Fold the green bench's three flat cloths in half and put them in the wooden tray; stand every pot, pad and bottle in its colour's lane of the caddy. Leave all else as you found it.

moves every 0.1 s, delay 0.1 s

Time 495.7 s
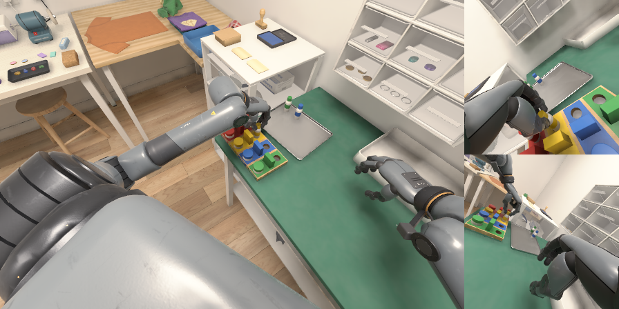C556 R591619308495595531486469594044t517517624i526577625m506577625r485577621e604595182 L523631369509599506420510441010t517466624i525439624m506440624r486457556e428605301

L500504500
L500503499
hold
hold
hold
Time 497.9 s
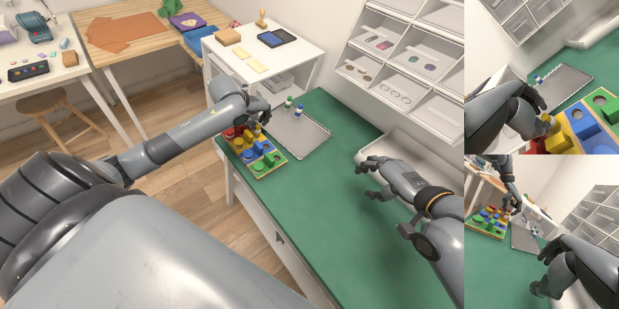C556 R591619308495595531486469594044t517517624i526577625m506577625r485577621e604595182 L523628369509599506420510441023t516473624i525434624m506434624r487460567e428605302

L501493501
L501496501
hold
hold
hold
L503498502
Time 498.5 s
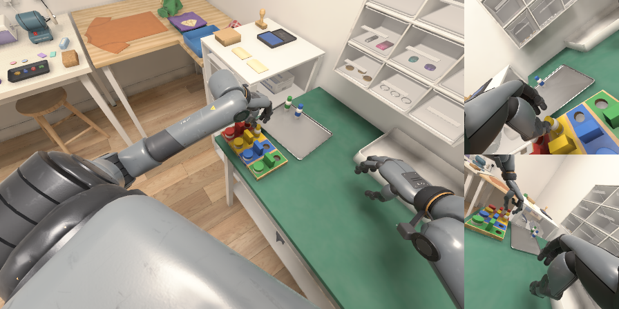C556 R591619308495595531486469594044t517517624i526577625m506577625r485577621e604595182 L524626369509599506420510441023t516473624i525434624m506434624r487460567e429604303

L508496505t500502500i500498500m500498500
L515495509
L520496512
L525498515
L529500519
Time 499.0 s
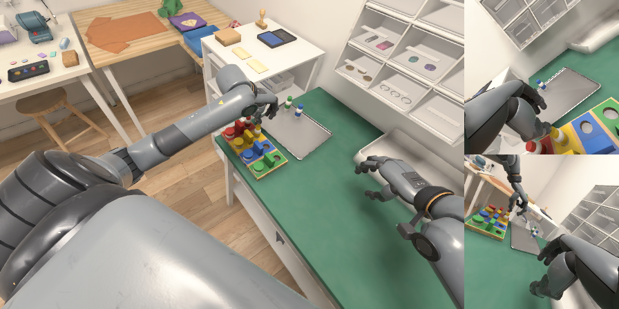C556 R591619308495595531486469594044t517517624i526577625m506577625r485577621e604595182 L531624374509599505420510441026t516475624i525432624m506432624r487460567e437603310

L533500521500501500500
L535500522
L536500523501500500500
L535500522
L532500520
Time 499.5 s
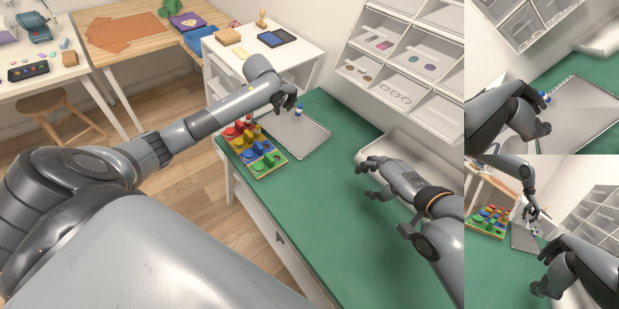C556 R591619308495595531486469594044t517517624i526577625m506577625r485577621e604595182 L550624386508600505419510442027t516475624i525432624m506432624r487460567e457598319

L528501518
L524502516
L520503513
L517505510
L514507509
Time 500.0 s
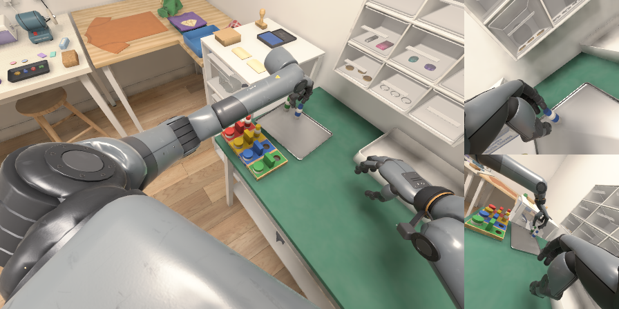C556 R591619308495595531486469594044t517517624i526577625m506577625r485577621e604595182 L563625395508600505420510442027t516475624i525432624m506432624r487460567e471592323

L510509506
L506509503
L502508502
L500508501
L500509500
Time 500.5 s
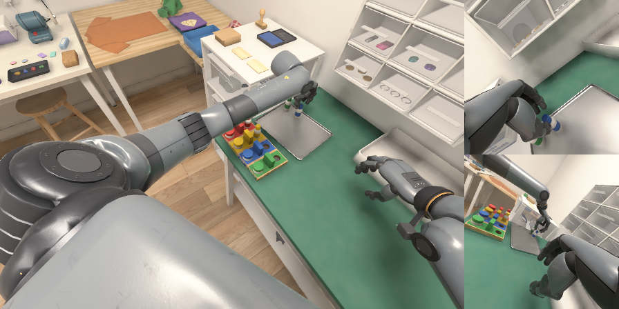C556 R591619308495595531486469594044t517517624i526577625m506577625r485577621e604595182 L567630398508599506420510441027t516475624i525432624m506432624r487460567e475591323

L500509500
L500507500
L500505500
hold
hold
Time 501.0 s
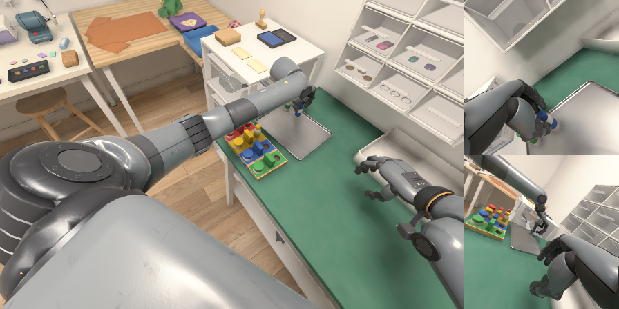C556 R591619308495595531486469594044t517517624i526577625m506577625r485577621e604595182 L567634398509599506420510442027t516475624i525432624m506432624r487460567e476591323

hold
Lt500494500i500504500m500504500
hold
Li500504500m500504500
Lt500495500i500504500m500504500
Lt500496500i500504500m500504500
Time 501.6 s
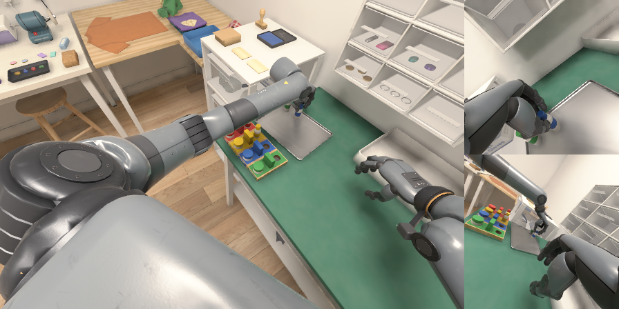C556 R591619308495595531486469594044t517517624i526577625m506577625r485577621e604595182 L567634398509599506420510442017t516469624i525436624m506436624r487460567e476591323

Lt500496500i500504500m500504500
Lt501500500i500505500m500499500
Lt501497499i500501500m500501500
Lt501493498i500501499m500502499r500500499
Lt501491498i500502499m500504499r500500497
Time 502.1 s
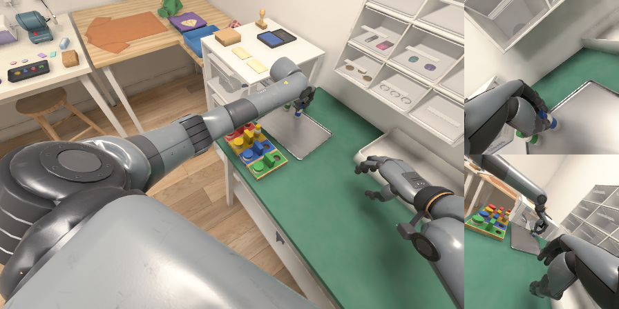C556 R591619308495595531486469594044t517517624i526577625m506577625r485577621e604595182 L567633398509599506420510442012t517467624i525439625m506438625r487460567e476591323

hold
Lt500493498i500504499r500500497
Lr500500497
Lr500500497
Lr500500497
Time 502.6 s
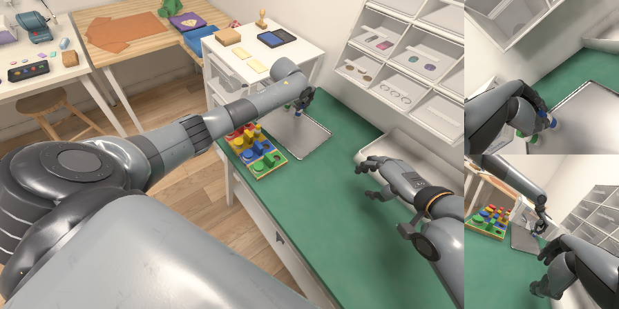C556 R591619308495595531486469594044t517517624i526577625m506577625r485577621e604595182 L567634398509599506420510441011t517465624i525439625m506438625r487460562e476591323

L500499500t500492498r500500497
L500497500i500504499
L500495500m500504498r500499498
L500493499m500505498r500499498
L498491499t501492497
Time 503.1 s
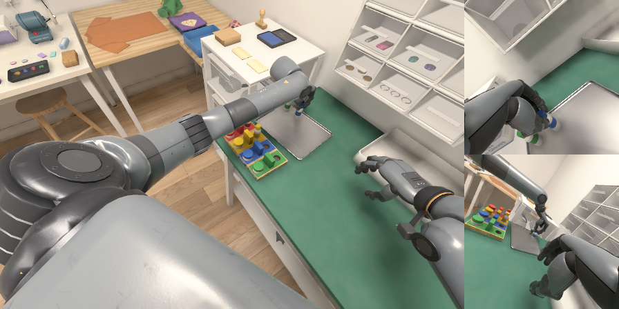C556 R591619308495595531486469594044t517517624i526577625m506577625r485577621e604595182 L567632398509599506420510441010t516465624i525439625m506438625r487459558e476591323

L496490498r500499499
L493490495
L489490492t501492498i500503499r500499499
L485491489
L483493488i500503499m500506498
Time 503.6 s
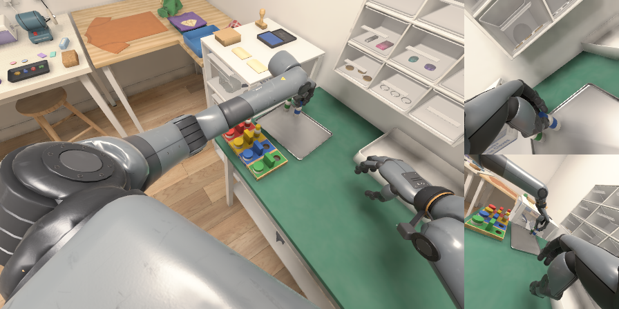C556 R591619308495595531486469594044t517517624i526577625m506577625r485577621e604595182 L563627395509599506420511441009t517465623i525440624m506438625r486458556e469594322

L482496486t500491498
L482497483t500491497m500506497
L481498480
L480498477
L480498475
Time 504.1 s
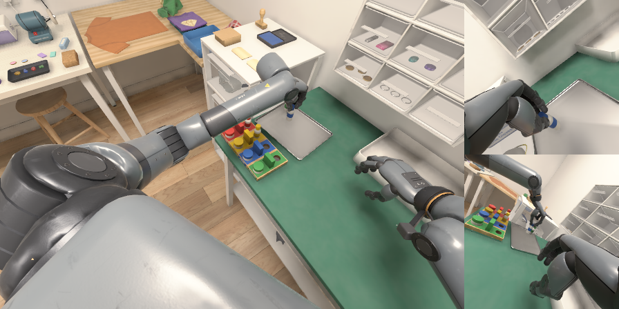C556 R591619308495595531486469594044t517517624i526577625m506577625r485577621e604595182 L553625385509599506420511441009t517465623i525440624m506438625r486457556e456600317

L480499473
L480499473
L481499473
L481500474
L482500476500500499500
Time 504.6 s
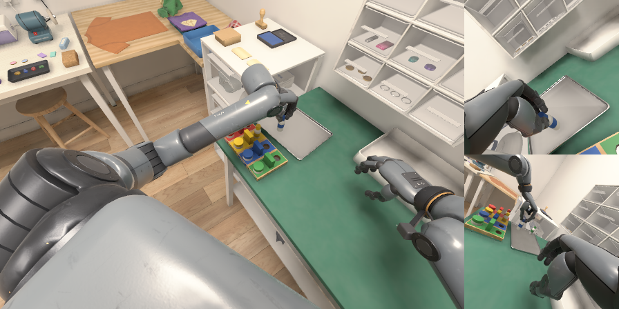C556 R591619308495595531486469594044t517517624i526577625m506577625r485577621e604595182 L543624371509599506420511441009t516465623i525440624m506438624r486457556e443605309

L484500479
L486500482
L487501484
L487503486
L489504488
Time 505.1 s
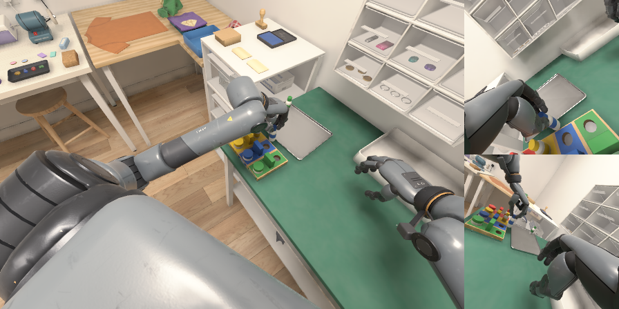C556 R591619308495595531486469594044t517517624i526577625m506577625r485577621e604595182 L534625360510599507420512441009t516465623i525440624m506438624r486457556e434608301

L492504491
L495505495
L498506498
L499505499
L499504499499500500500
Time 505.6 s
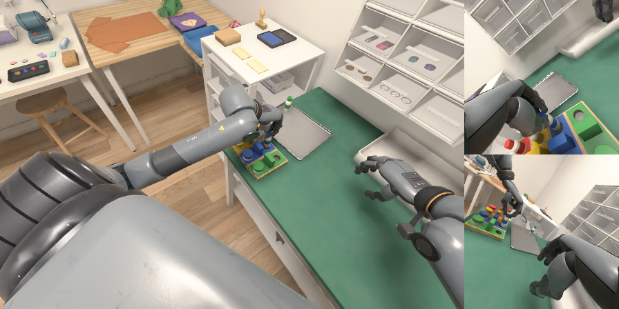C556 R591619308495595531486469594044t517517624i526577625m506577625r485577621e604595182 L531627356510599506420512442009t516465623i525440624m506438624r486457556e431608298

L500503499
L500503500
hold
hold
L499501500499500501500
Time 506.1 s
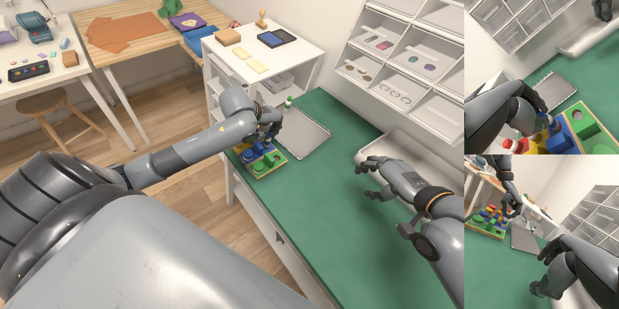C556 R591619308495595531486469594044t517517624i526577625m506577625r485577621e604595183 L531628356510599506420512441009t517465623i525441624m506438624r486457556e431608298

L500500500
L501500500499500502500
L501499500498500503500
L501499500497500504500
L502500500497500503500
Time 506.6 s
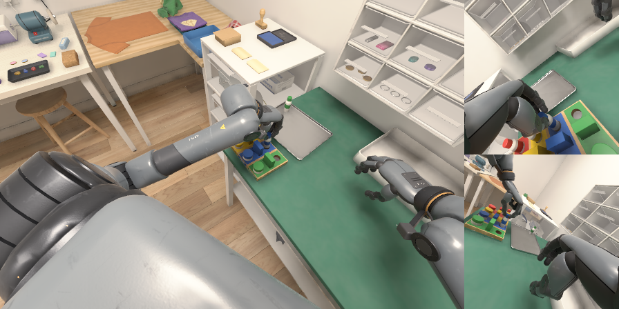C556 R591619308495595531486469594044t517517624i526577625m506577625r485577621e604595183 L531627356506600503419507441009t516465623i525441624m506438624r486457556e433608301

L502500500498500502500
L501499500499500502500
hold
hold
hold
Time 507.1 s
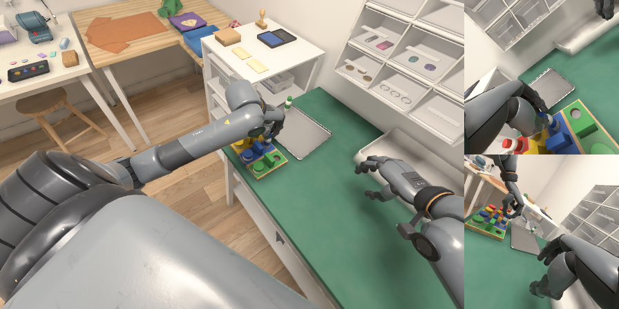C556 R591619308495595531486469594044t517517624i526577625m506577625r485577621e604595182 L532627356503600500419503441009t516465623i525441624m506438624r486457556e434607302

L500500500
L500501500
L500502500
L500502500
L500503500
L500504500
L500504500
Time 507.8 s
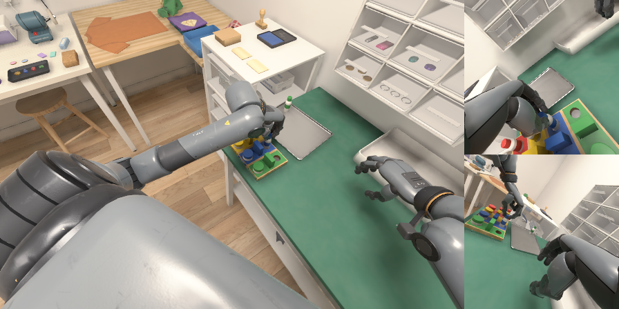C556 R591619308495595531486469594044t517517624i526577625m506577625r485577621e604595182 L532629356503600500419503441009t516465623i525441624m506438624r486457556e434607302

L500504500t500492498i500503499m500507497
L499504500
hold
L500501500
hold
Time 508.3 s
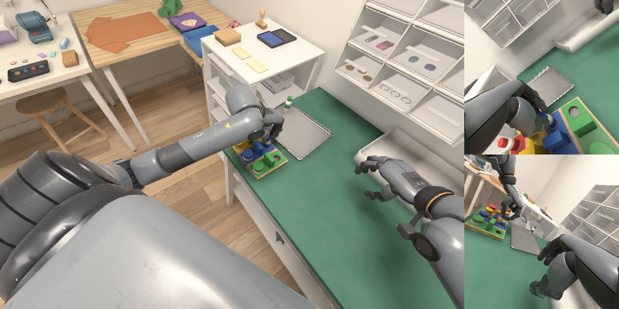C556 R591619308495595531486469594044t517517624i526577625m506577625r485577621e604595182 L532631356503600501419503441009t516465623i525441624m506438624r486457556e434608301

hold
hold
Lt500496499i500501500m500503499
Lt501500500i500501500m500501500
Lt500501500i500499500m500499500
Lt500502500i500498500m500498500
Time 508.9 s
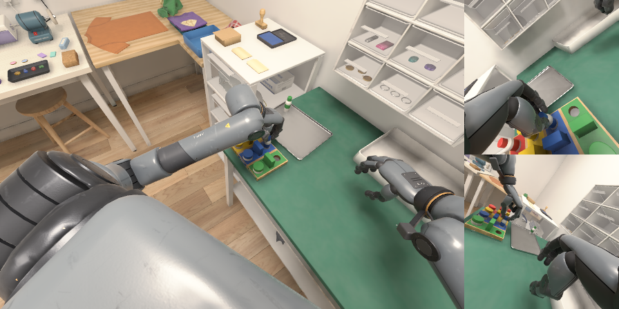C556 R591619308495595531486469594044t517517624i526577625m506577625r485577621e604595182 L532631356503600501419503441011t517466624i525440624m506438624r486457556e434608301

Lt500502500i500497500m500497500
Lt500502500i500497500m500497500
Lt500504500i500497500m500497500r500501502
Lt500504500i500497500m500499500r500501505
Lr500502507
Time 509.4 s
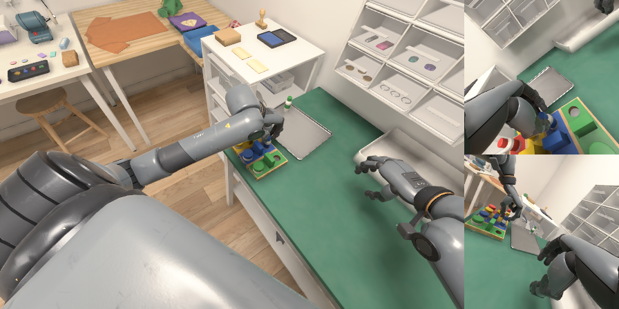C556 R591619308495595531486469594044t517517624i526577625m506577625r485577621e604595182 L532631356503600501419503441019t516470624i525436624m506433624r487458557e434608301

Li500498500r500502506
L500499500r500501505
L500497500
L500495500r500500502
L500493500
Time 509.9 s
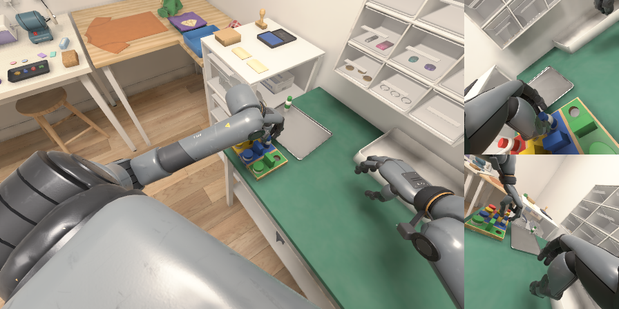C556 R591619308495595531486469594044t517517624i526577625m506577625r485577621e604595182 L532630356503600501419503441022t516472624i525434624m506434624r487460566e434608302

L500491500
L500491500
L501492500
L501494500
L501496500
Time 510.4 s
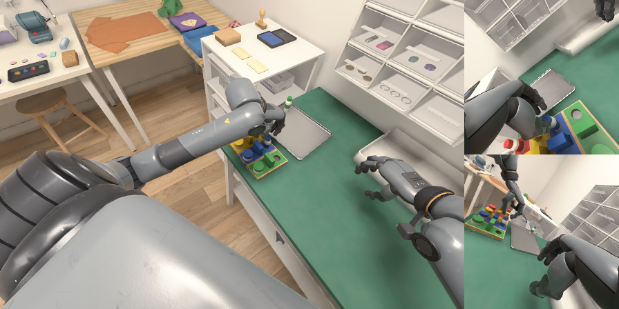C556 R591619308495595531486469594044t517517624i526577625m506577625r485577621e604595182 L532625356503600501419503441022t516472624i525434624m506434624r487460566e435607303

hold
hold
hold
hold
L503499504t500501500i500499500
L507498508t500503500i500497500m500498500
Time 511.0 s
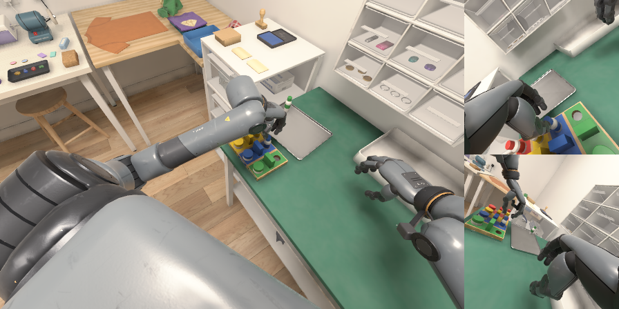C556 R591619308495595531486469594044t517517624i526577625m506577625r485577621e604595183 L533625357503600501419503441022t516472624i525434624m506434624r487460566e436607304

L511497512501501499500
L513497517
L514498522501500499500
L514499526501500499500
L513500530502500498500
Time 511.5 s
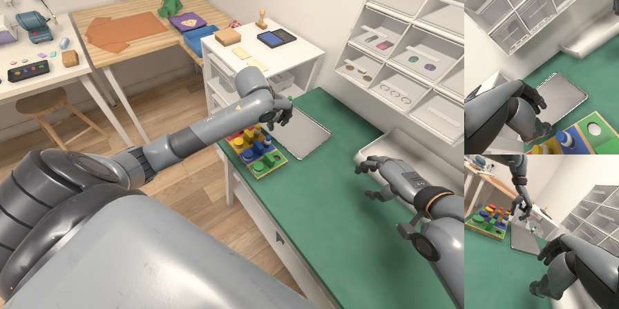C556 R591619308495595531486469594044t517517624i526577625m506577625r485577621e604595183 L540624367504600502419504442027t516475624i526431624m506432624r487460566e443604310

L513500534502500498500
L513500536502501498500
L512500537
L512501537502500498500
L512500536502500498500
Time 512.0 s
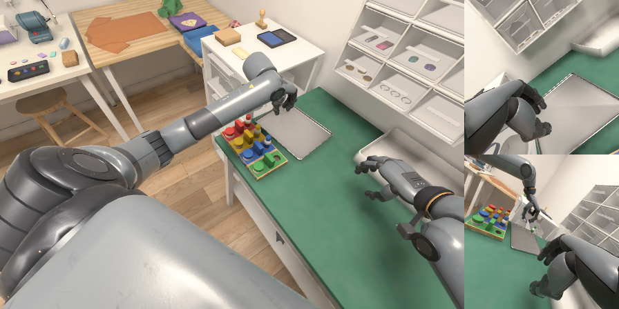C556 R591619308495595531486469594044t517517624i526577625m506577625r485577621e604595182 L546624387507600504418508443027t516475624i526431624m506432624r487460566e453598319

L512500533502500498500
L511500530
L511501524
L511501520
L512503517
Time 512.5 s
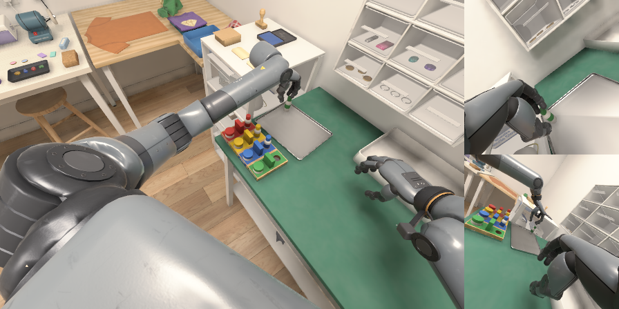C556 R591619308495595531486469594044t517517624i526577625m506577625r485577621e604595182 L553624402509599506419510443027t516475624i526431624m506432624r487460566e465591325

L512505515
L510507513
L509508510
L505508507
L503507503
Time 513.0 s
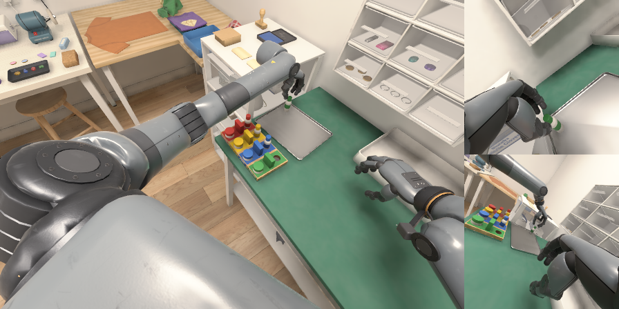C556 R591619308495595531486469594044t517517624i526577625m506577625r485577621e604595182 L558628409509599506419510443027t516475624i526431624m506432624r487460566e474586327

L501507501
L501507501
L500508500
L500508500
L500508500
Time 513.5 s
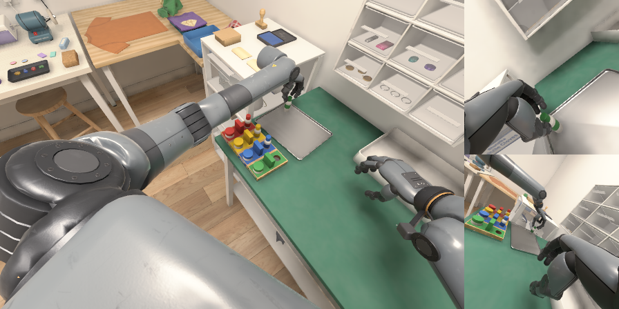C556 R591619308495595531486469594044t517517624i526577625m506577625r485577621e604595182 L558632410509599506419511443027t516475624i526431624m506432624r487460566e475586326

L501505500
hold
hold
L499500500
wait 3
Lt501494500i500504500m500505500
hold
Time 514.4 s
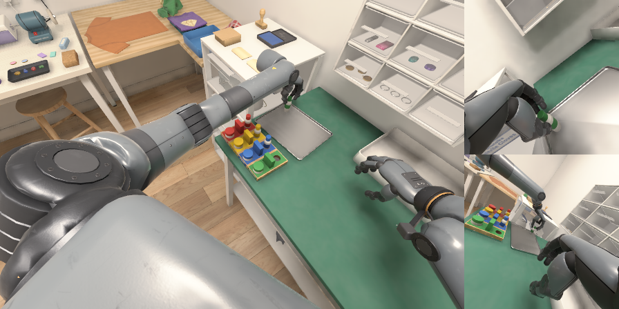C556 R591619308495595531486469594044t517517624i526577625m506577625r485577621e604595182 L558634410509599506419511443027t516475624i526431624m506432624r487460566e476586326

Lt500494500i500504500m500505500
Lt500495500i500504500m500505500
Lt500496500i500504500m500505500
Lt500496500i500504500m500505500
Lt500501500i500505500m500500499
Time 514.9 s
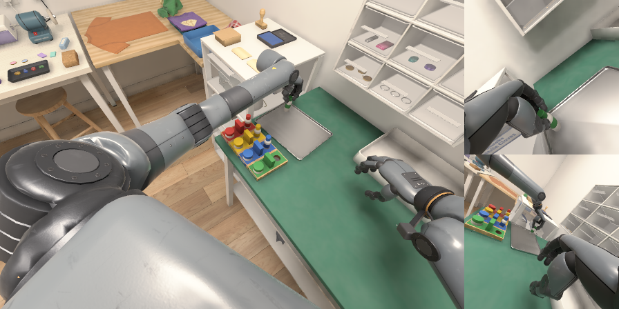C556 R591619308495595531486469594044t517517624i526577625m506577625r485577621e604595182 L558634410509599506419511443013t517467624i525437625m506440625r487460566e476586326

Lt500496499i500501500m500501499
Lt501491497i500501499m500503498r500499499
Lt501490497i500501499r500500497
Lt501492498i500503499
Lm500504499r500500497
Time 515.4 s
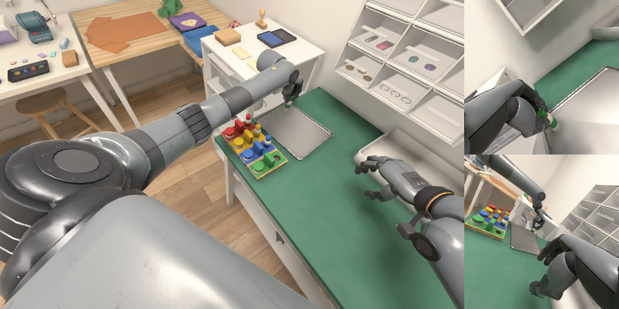C556 R591619308495595531486469594044t517517624i526577625m506577625r485577621e604595182 L558634410509599506419511443011t517466623i525438625m506440624r487460564e476586326

Lr500500497
Lr500500497
hold
L500499499i500504499r500500497
L500497499t500492498
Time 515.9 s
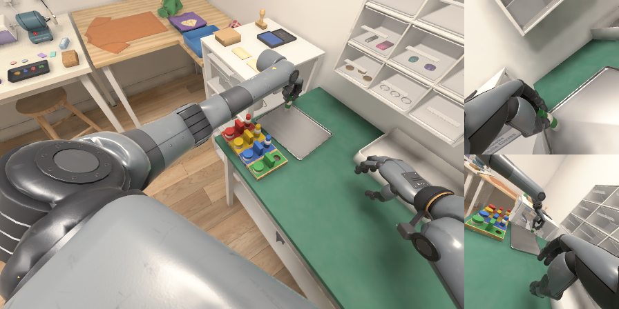C556 R591619308495595531486469594044t517517624i526577625m506577625r485577621e604595182 L558634410509599506419511443011t517466624i525438625m506440625r487460560e476587326

L500495500r500499498
L500492500
L498490499r500499499
L496489498
L493489494
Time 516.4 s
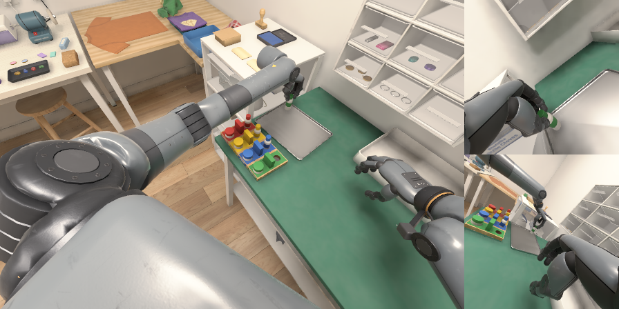C556 R591619308495595531486469594044t517517624i526577625m506577625r485577621e604595182 L558630409509599506419511443010t516466624i525438625m506441624r487459557e474587326

L488488490t501494498r500499499
L485489488
L485492486
L487496484t502492498i500505499r500499500
L488498481t502493498
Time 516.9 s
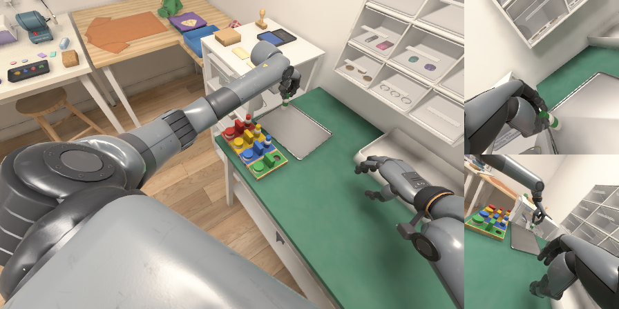C556 R591619308495595531486469594044t517517624i526577625m506577625r485577621e604595182 L551625403509599506419511443010t516466623i525438625m506441624r486458556e463592324

L490498477m500502499
L491498473500500499500i500505498e478511490
L493499469t501492498m500503499
L494499467t501491498i500506498
L495499465t501491497
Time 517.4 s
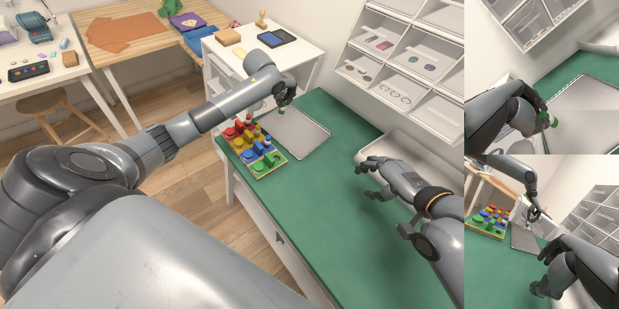C556 R591619308495595531486469594044t517517624i526577625m506577625r485577621e604595182 L547624388510599507419512443009t517465623i525438625m506441624r486457557e451600317

L495499464
L496499463499499500500
L496499464
L496500465
L497500467
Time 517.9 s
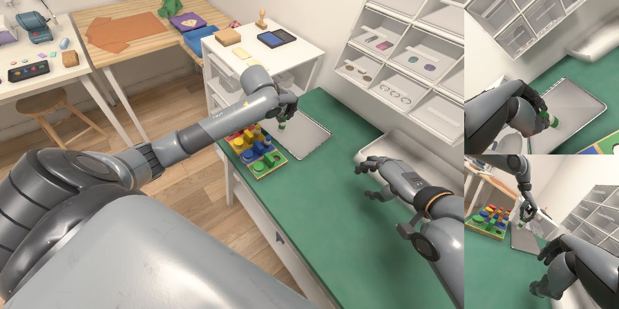C556 R591619308495595531486469594044t517517624i526577625m506577625r485577621e604595182 L544623368510599507420512442009t517465623i525438625m506441624r486457557e444606309

L497500469
L496500473500500500500
L495500476
L494501478t501493498
L494502480t501495498i500505498m500502499
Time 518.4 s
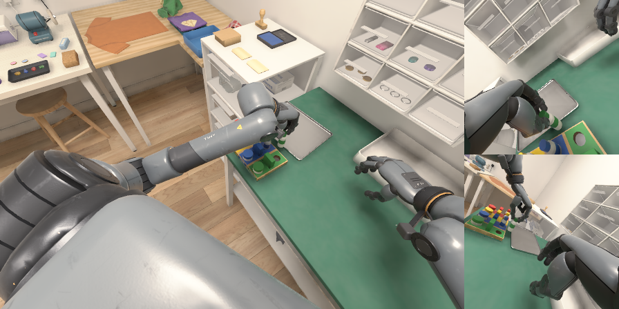C556 R591619308495595531486469594044t517517624i526577625m506577625r485577621e604595182 L542624353511599507420512442009t517465623i525438625m506441624r486457557e439610301

L494503482
L495504485t501494499
L496504489m500501500
L498505493
L499506496
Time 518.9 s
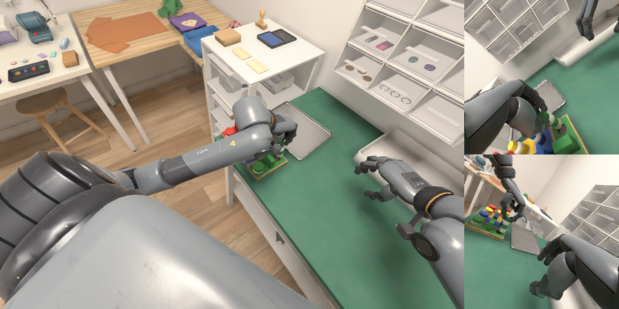C556 R591619308495595531486469594044t517517624i526577625m506577625r485577621e604595182 L539626345510599507420512442010t517466624i525438624m506441624r486457557e435611296

L500505498
L500504499
L500503500
hold
hold
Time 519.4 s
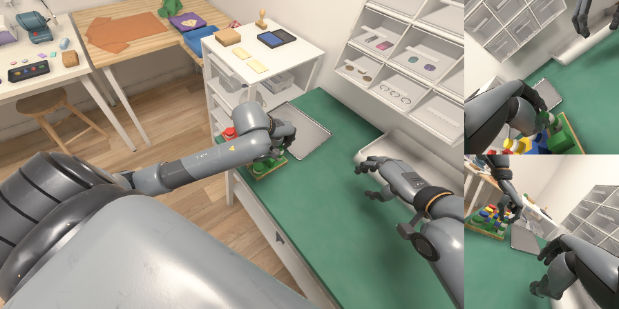C556 R591619308495595531486469594044t517517624i526577625m506577625r485577621e604595182 L539628344510599507420512442010t517466624i525438624m506441625r486457557e435611296

hold
L500499500500500501500
hold
L500499500500500503500
L500499500499500504500
L501499501499500504500
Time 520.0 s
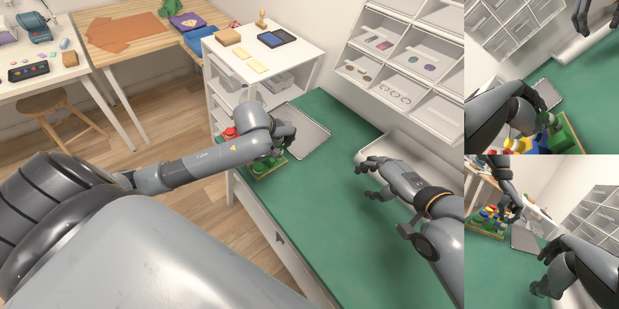C556 R591619308495595531486469594044t517517624i526577625m506577625r485577621e604595182 L539628344507600506419509442010t517466624i525438624m506441625r486457557e437611297

L501500501500500504500
L501500500500500504500
L500500500
L500499500500500501500
hold
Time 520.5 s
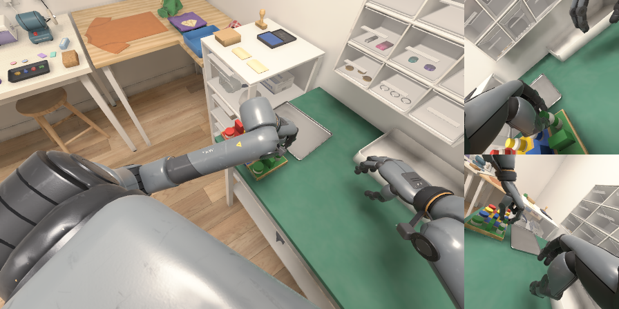C556 R591619308495595531486469594044t517517624i526577625m506577625r485577621e604595182 L539628344501600505419504442010t517466624i525438624m506441625r486457557e439610300

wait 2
L500500501
hold
L499500501
hold
L500501500
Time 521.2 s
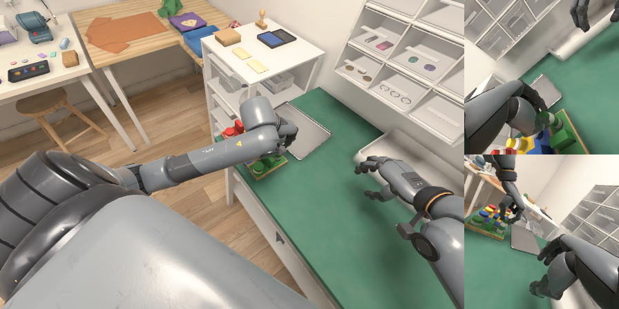C556 R591619308495595531486469594044t517517624i526577625m506577625r485577621e604595182 L539628344501600505419504442010t517466624i525438624m506441625r486457557e439610300

L500502500
L500502500
L500502500
L500503500
L500503500
